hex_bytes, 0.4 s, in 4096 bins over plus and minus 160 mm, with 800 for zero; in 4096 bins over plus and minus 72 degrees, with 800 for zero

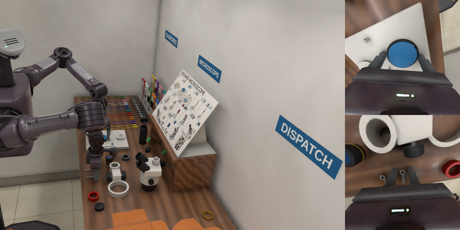R -260 926 1124, 1 100 0, 18 0 -98, 32. L -314 905 1436, 0 100 0, -98 0 19, 91. Base. Camera 942, 5 45 89, 99 -11 0

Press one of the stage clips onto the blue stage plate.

800800800800800800FFF8008008008008008002CA800800800
